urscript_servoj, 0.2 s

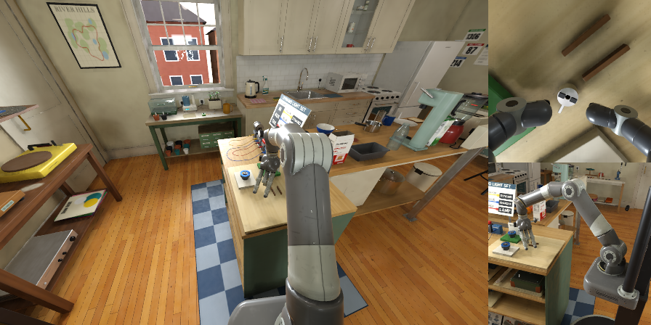R joints 5 38 0 80 -21 75 -173, 675 -59 53, 0 0 -100, -83 56 0, 33, tips 0 -30 158, 30 123 159, 0 27 160, -30 121 160. Torso joints 683. Base. Camera 4 148 684, 80 -8 -59, -10 -99 0
servoj([0.0920, 0.6608, -0.0029, 1.3919, -0.3616, 1.3027, -3.0116])
rq_move(199)
set_thumb([0.000, -0.030, 0.158])
set_index([0.030, 0.123, 0.159])
set_middle([0.000, 0.027, 0.160])
set_ring([-0.030, 0.121, 0.160])
set_torso([0.683])
set_base([0.000, 0.000, 0.0000])

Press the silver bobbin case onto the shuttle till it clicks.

servoj([0.0929, 0.6668, -0.0049, 1.3988, -0.3543, 1.2854, -2.9957])
rq_move(215)
set_thumb([0.000, -0.025, 0.158])
set_index([0.030, 0.125, 0.157])
set_middle([0.000, 0.022, 0.160])
set_ring([-0.030, 0.125, 0.156])
set_base([0.000, 0.000, -0.0001])
